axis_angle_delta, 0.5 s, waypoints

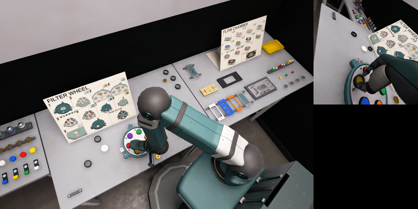R 396 169 898, 1 -3 -100, 89 46 0, 11, tips 15 28 124, 16 65 126, 7 44 74. Base. Camera 178 338 1943, 31 -37 -88, -65 -75 9

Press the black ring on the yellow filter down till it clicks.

position: 0.0 -0.2 -0.3; rotation: 0.47 0.27 -0.84 2.9; gripper: 0.9; thumb: 0.0 0.2 0.0; index: 0.0 -0.1 0.0; middle: 0.0 0.0 0.1
base: 0.0 0.0 0.0
